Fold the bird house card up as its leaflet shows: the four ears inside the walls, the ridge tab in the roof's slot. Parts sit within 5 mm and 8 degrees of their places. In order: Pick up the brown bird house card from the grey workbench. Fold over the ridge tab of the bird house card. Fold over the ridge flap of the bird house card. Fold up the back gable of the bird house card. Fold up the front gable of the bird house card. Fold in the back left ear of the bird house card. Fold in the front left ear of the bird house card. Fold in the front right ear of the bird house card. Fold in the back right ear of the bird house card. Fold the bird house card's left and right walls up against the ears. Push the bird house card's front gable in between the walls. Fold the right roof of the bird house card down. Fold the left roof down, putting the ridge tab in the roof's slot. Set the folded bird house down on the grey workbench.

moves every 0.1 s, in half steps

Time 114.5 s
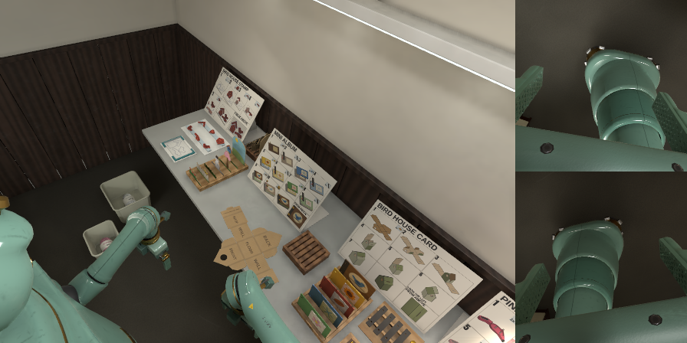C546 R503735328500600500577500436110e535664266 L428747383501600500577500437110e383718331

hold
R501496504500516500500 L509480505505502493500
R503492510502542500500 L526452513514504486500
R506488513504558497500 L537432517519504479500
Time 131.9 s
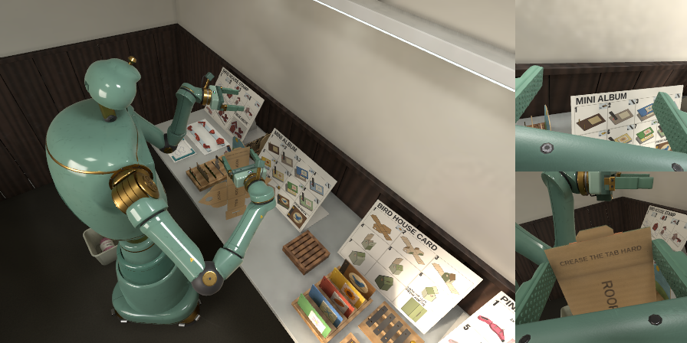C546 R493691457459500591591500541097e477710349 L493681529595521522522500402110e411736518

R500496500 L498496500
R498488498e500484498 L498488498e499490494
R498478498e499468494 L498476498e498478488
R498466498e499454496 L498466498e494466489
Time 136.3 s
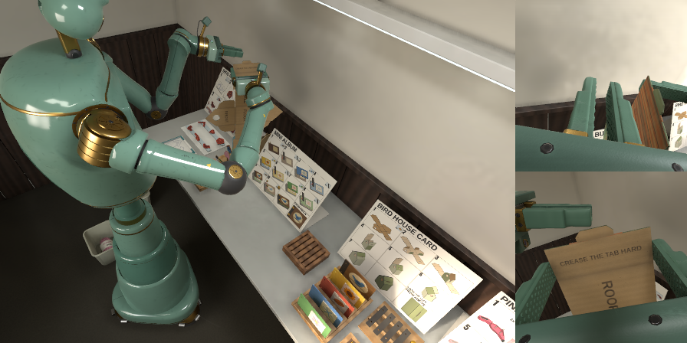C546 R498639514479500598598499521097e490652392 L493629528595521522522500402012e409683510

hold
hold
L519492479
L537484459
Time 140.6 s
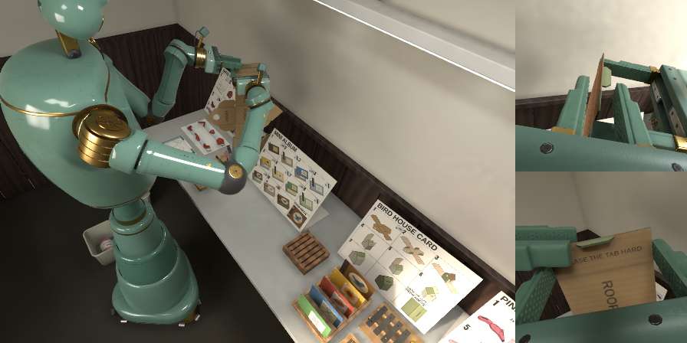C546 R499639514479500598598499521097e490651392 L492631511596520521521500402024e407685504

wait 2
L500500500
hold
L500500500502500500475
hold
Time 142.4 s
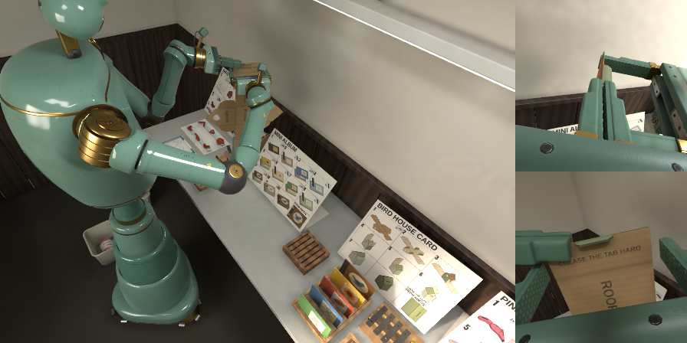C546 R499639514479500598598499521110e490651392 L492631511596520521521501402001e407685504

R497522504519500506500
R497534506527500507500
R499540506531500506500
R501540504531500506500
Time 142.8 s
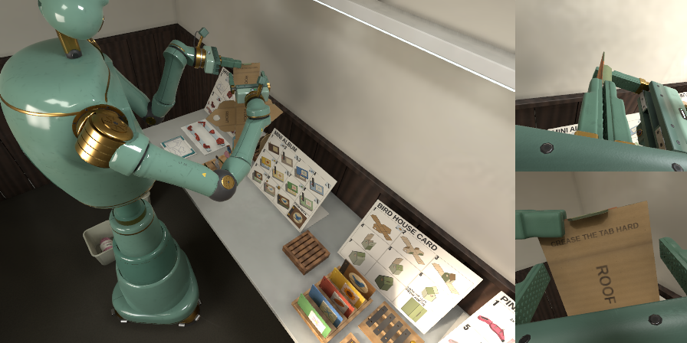C546 R498645515479483596598500521110e481666397 L492631511596520521521501402001e407685504

R499540504531500508500
R499540504529500508500
R499540504529500506500
R500530502525500505500
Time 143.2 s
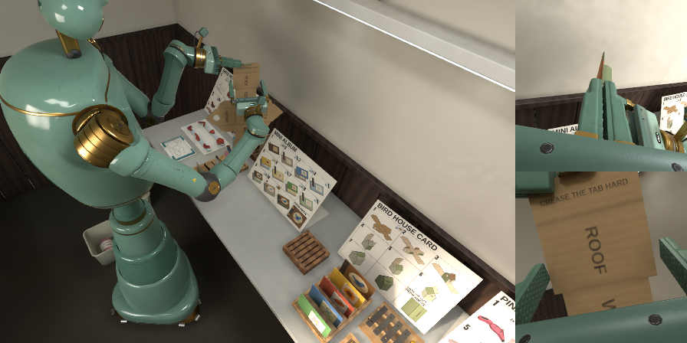C546 R498654516480462590598500522110e469678407 L492631511596520521521501402001e407685504

R500516502
hold
hold
hold
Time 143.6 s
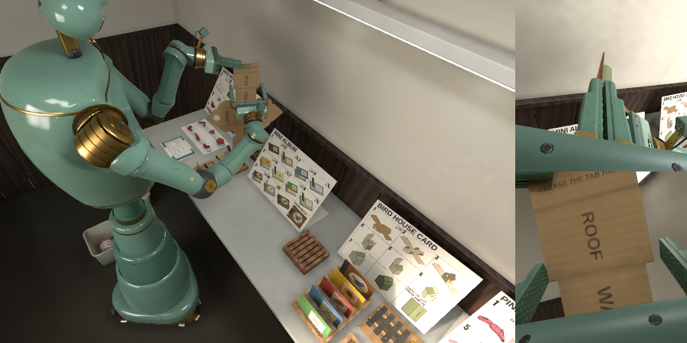C546 R498656516481457588598500522110e467679409 L492631511596520521521501402001e407685504

hold
R498498500
R496498501
hold
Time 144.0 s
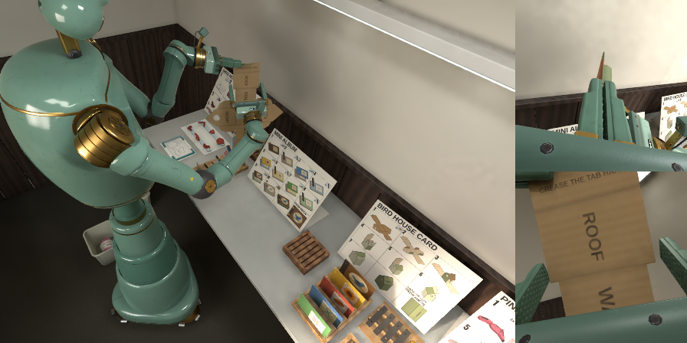C546 R498656516480457588598500522110e467679409 L492631512596520521521501402001e407685504

hold
hold
R500498500500500500460
R500498500500500500460
R500500498500500500460
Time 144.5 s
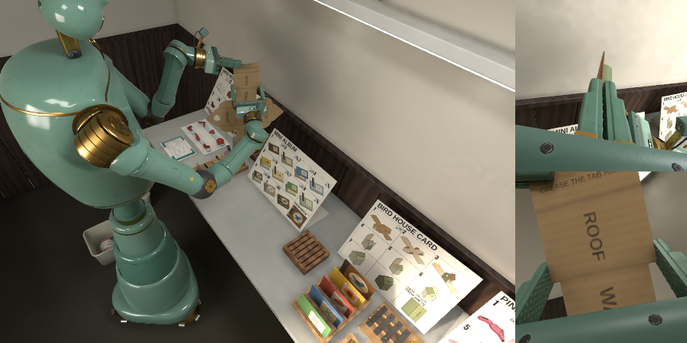C546 R498656516480457588598500522097e467679409 L492631511596520521521501402001e407685504

R500500498500500500490
R500500500500500500490
R500500500500500500490
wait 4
L498498498500500500514
L498498498500500500508
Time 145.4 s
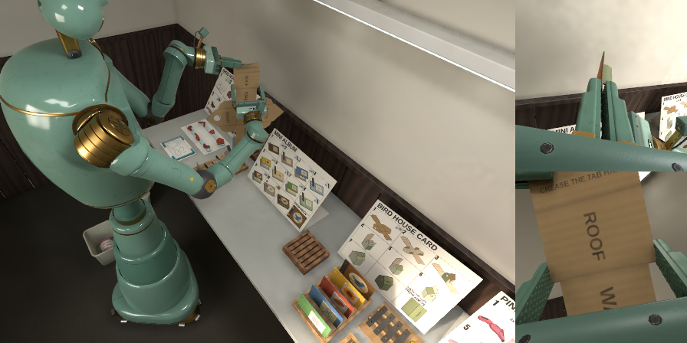C546 R498656516480457588598500522097e467679409 L492631511596520521521501402015e407685504

hold
L500500500
R498498500 L498492500
L496478501
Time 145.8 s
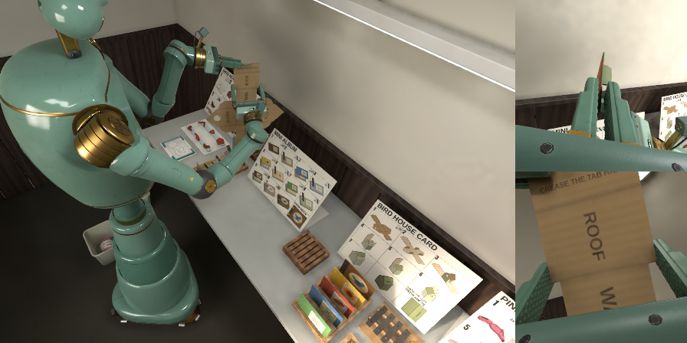C546 R498656516481457588598500522097e467679409 L492631511596520521521501402008e407685504

L496470501
L495474505
L494486515
L493496525
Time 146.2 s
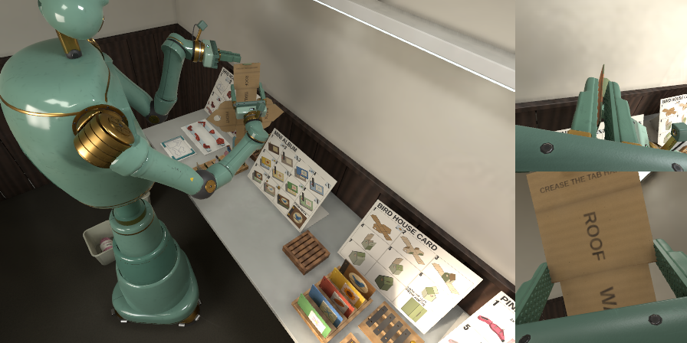C546 R498656516480457588598500522097e467679409 L491626513596520521521501402008e411682503

L493508523
L495520511
L501524492
L505518475
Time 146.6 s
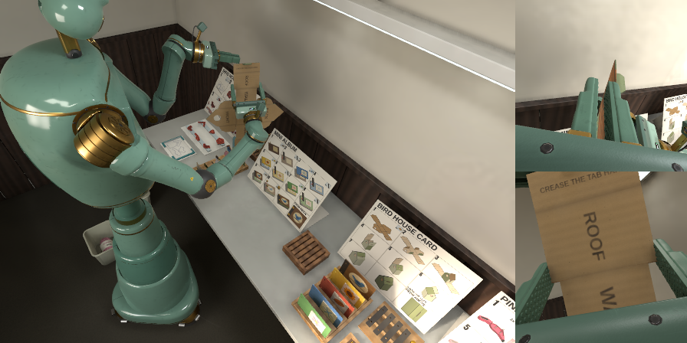C546 R498656516480457588598500522097e467679409 L491630515596520521521501402008e408684505

L506514471e493506493
L506516471e491506493
L506524469e487510492
R498498500 L507530463e482514488
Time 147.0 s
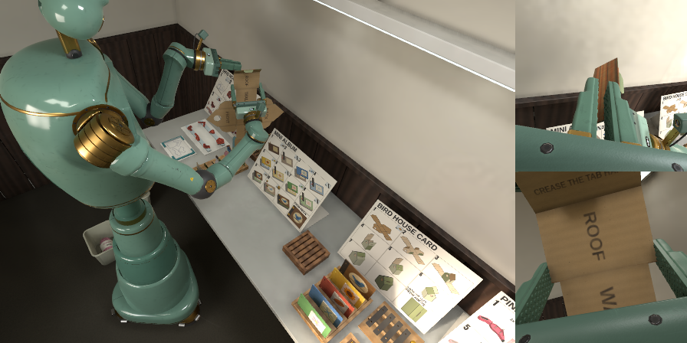C546 R498656516480457588598500522097e467679409 L492633509596520521522501402008e405686503

L507532461e480514488
L505532465e479512491
L502530482e480512501
L498526502e479510511
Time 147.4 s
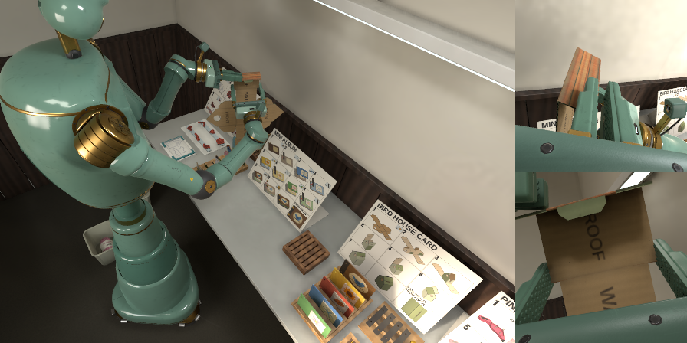C546 R498656516480457588598500522097e467679409 L494640502596520521522501402008e401689501

L496520515e484508514
L496512515e488504514
L497506510
L499502504
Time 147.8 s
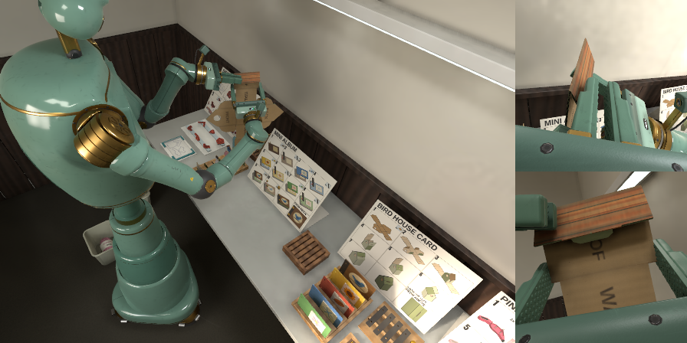C546 R498656516480457588598500522097e467679409 L493643505596520521521501402008e398690504

L498500502
hold
hold
hold
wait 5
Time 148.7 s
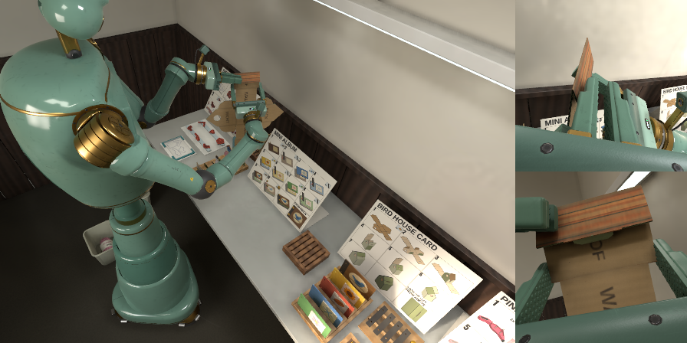C546 R498656516481457588598500522097e467679409 L493643505596520521521501402008e398690504

hold
R512498502
R527498505
R543498508
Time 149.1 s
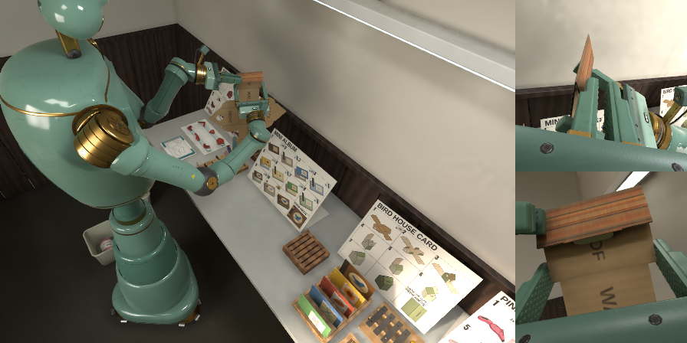C546 R501656517480457588598500522097e468677411 L493643505596520521521501402008e398690504

R555500505 L500496502499500496500
R557496487 L507476505497504480500
R552494467 L513456508497508464500
R540488448 L511448509502516455500
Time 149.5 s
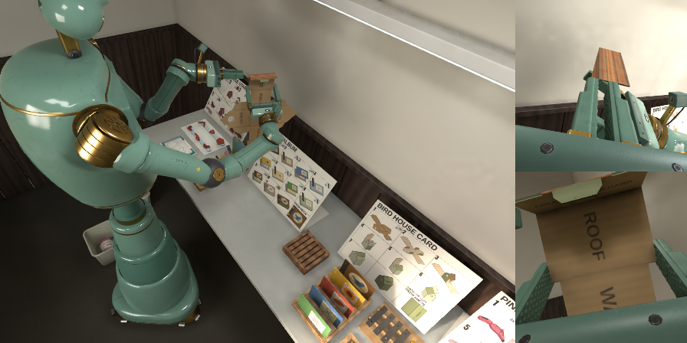C546 R512656514480457588598500522097e474671414 L495639507598508518519497402008e396691509

R524482438 L506452503508524457500
R504476441500498500500 L498458500509532461500
R489468449502494500500 L492464497505538465500
R471462461502492500500 L487470494500544472500
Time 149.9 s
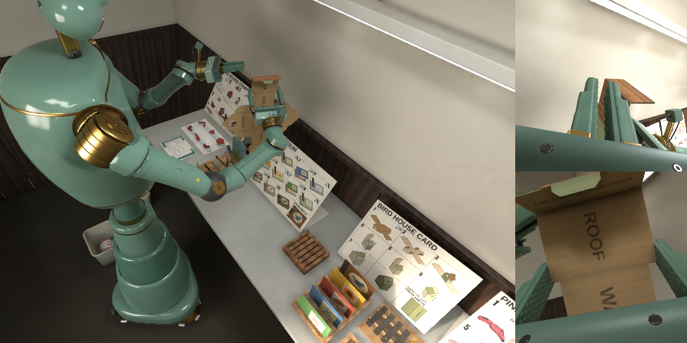C546 R515651502479457588597500523097e476672402 L495630507598479497497499400008e389688527

R458456471500490500500 L483474492497548478500
R450452474500488500500e497510464 L479480491498550486500
R448450475500486500500e498506468 L476486487503550492500
R448452475500488498500 L474490485508550499500
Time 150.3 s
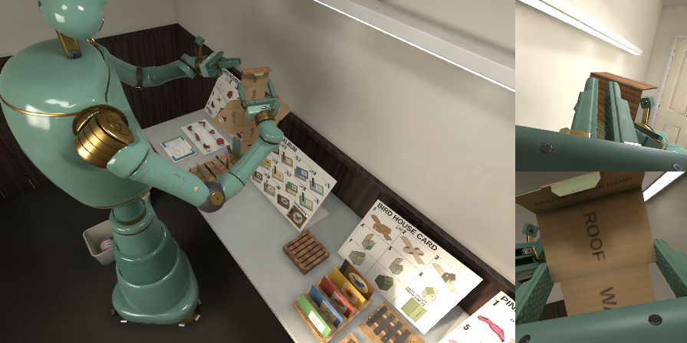C546 R505641497473458586595501530097e475674394 L491626504588469464462500407008e383675551

R450452474502488498500 L472494486513550504500
R451452478502488500500 L470498490513548510500
R450452484500488500500 L471500494516546514500
R446450491500488500500 L469502494516546516500
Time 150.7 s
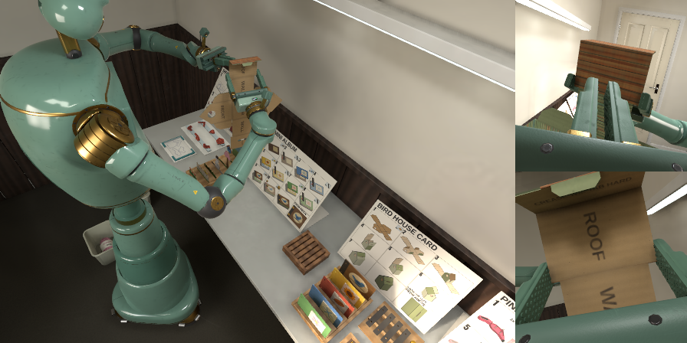C546 R493629492465458584592501539097e476673388 L485626501569480431430505429008e381640571

R447448493500490500500 L466504490519546520500
R449448495500490500500 L466508488519544524500
R453452494500490498500 L468508490519540522500
R469470496 L479506493514526514500
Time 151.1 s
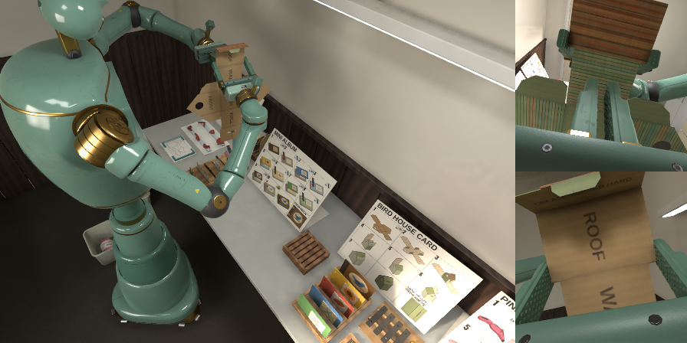C546 R483619491459458581589500545097e479671386 L478628500548498412412501452008e384618572

R488488498500496500500 L492502497507512507500
hold
hold
L500500498
hold
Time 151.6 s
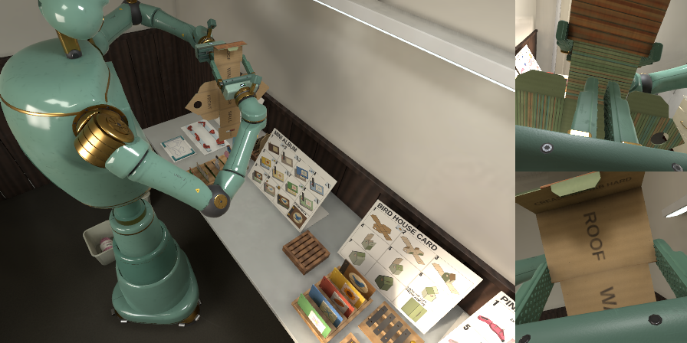C546 R483619491458458581589501546097e479670386 L478628499546500411411500454008e385615572

L500500498
L500500498
L500500498
L500500498
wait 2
L499500492500500498540
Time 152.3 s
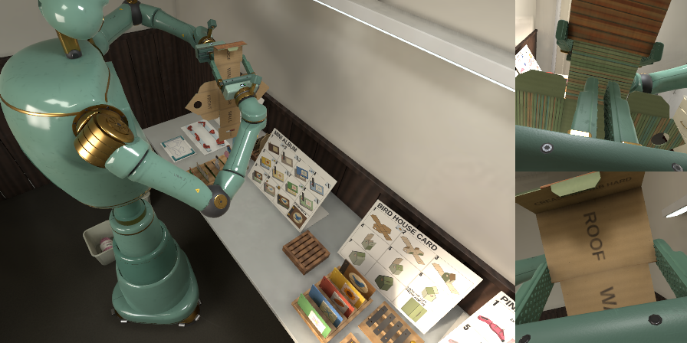C546 R483619491458458581589501546097e479670386 L478628499546500411411500454008e385615571

L500502484500498498540
L504500481500498498540
L509498479500500500540
L516500468500500500540
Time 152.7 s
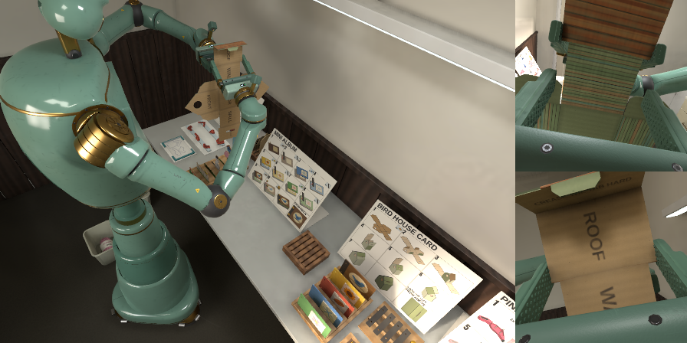C546 R482619491458458581589501546097e479670386 L480628495546499411411501454096e387616571

L523500457500500500524
L521498457
L517498463
L511498476
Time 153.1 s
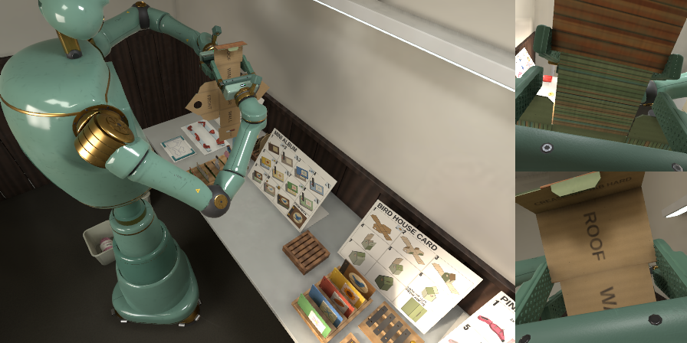C546 R483619491458458581589501546097e479670386 L484628486546500411411501454109e394617568

L506498485
hold
L500500498
hold
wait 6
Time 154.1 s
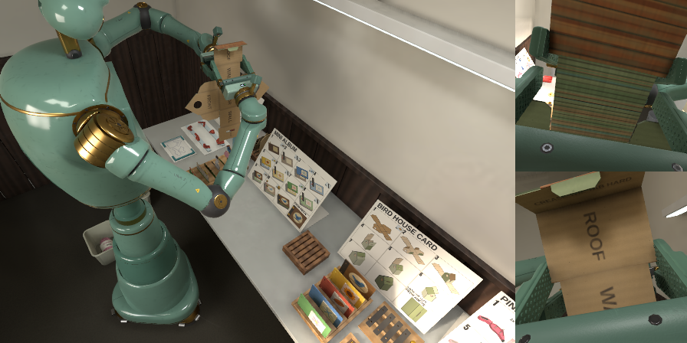C546 R483619491458458581589501546097e479670386 L485628485546499411411501454109e396617568

L498498500500500500460
L498498500500500500460
L498500500500500500460
L500500500500500500490
L500500500500500500490
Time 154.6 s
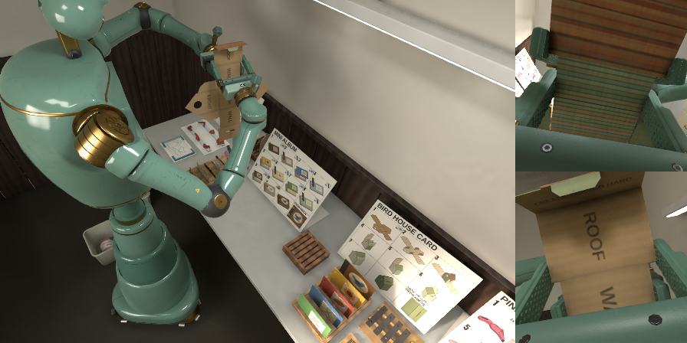C546 R483619491458458581589501546097e479670386 L485628485546499411411501454080e395617568

L500500500500500500490
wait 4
R498498498500500500514
hold
hold
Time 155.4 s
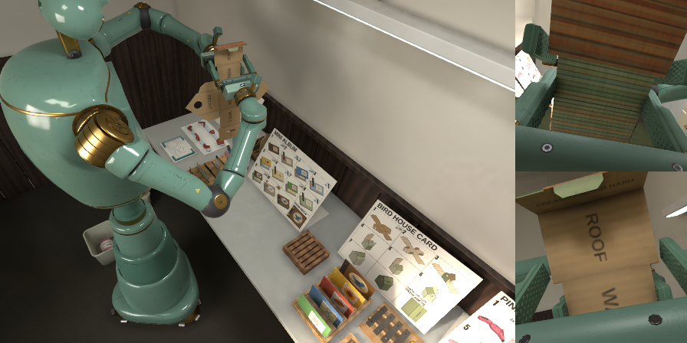C546 R482619491458458581589501546110e479670386 L485628485546499411411501454080e396617568

L498498498
R505504493
R511510478
R517516463
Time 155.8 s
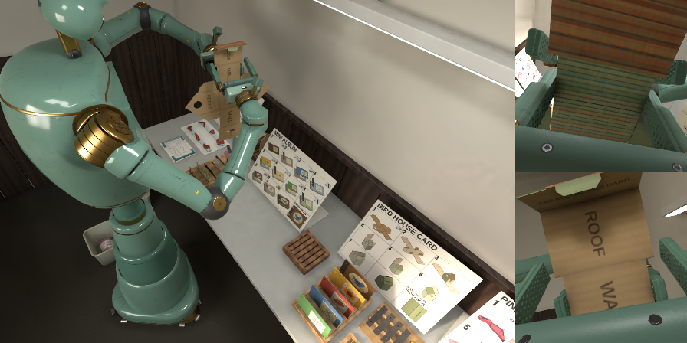C546 R484620488459458581589501546110e479670385 L484628485546499411411501454080e395617568

R522522455
R519520461
hold
R499502496
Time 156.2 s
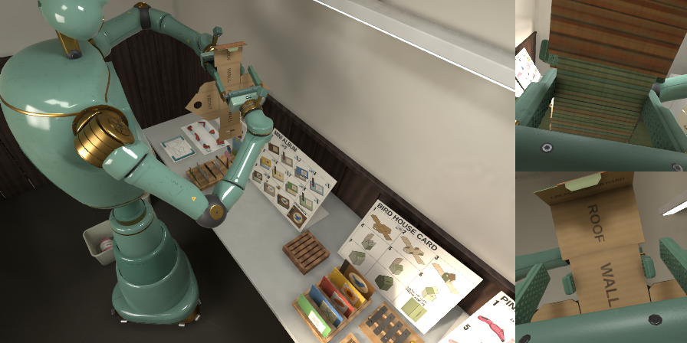C546 R487623482458458581589501546110e477671379 L485628485546500411411501454080e395617568

hold
hold
R511504505480500488460
R523510509457500477460
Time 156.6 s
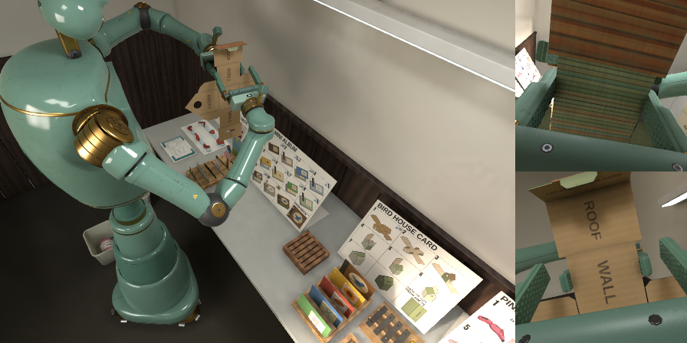C546 R489624483456468584589500546095e479668378 L484628485546499411411501454080e395617568

R533514508446500471460e557396474
R535514505446500471460
R533514504446502471460
R533514502446502471460
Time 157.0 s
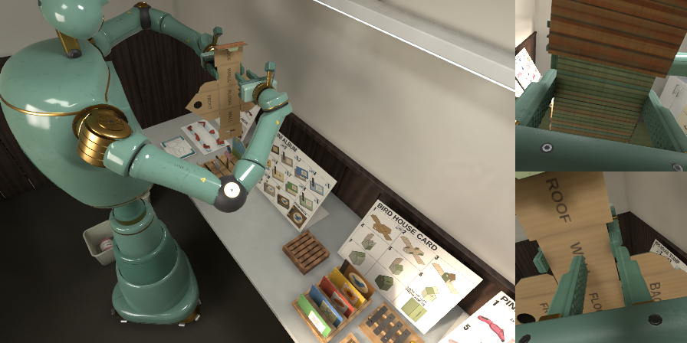C546 R496627484454512588589500546015e490647374 L485628485546499411411501454080e396617568

R534514502446502471500
R536512499446500471500
R536512499445500469500
R537512503448500471500
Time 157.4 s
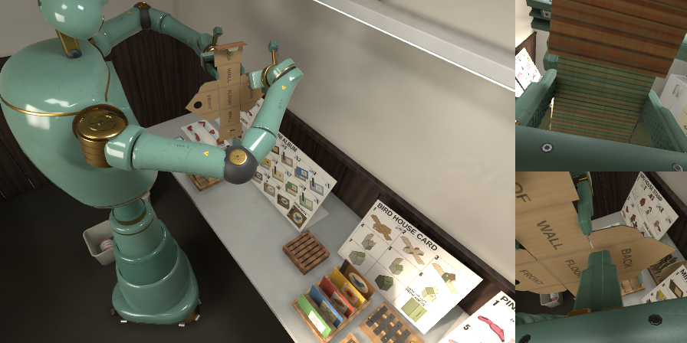C546 R504630484461553575589499546000e495626380 L485628485546499411411501454080e395617568

R539514535465502480500
R544516571485502490500
R547522595
R542524601
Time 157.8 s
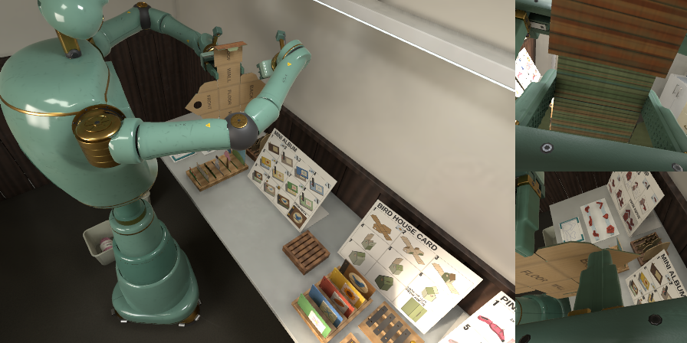C546 R514634498465564568589499546000e495617399 L485628485546499411411501454080e396617568

R513536587500500500500
R485544567
R478540545
R485528524
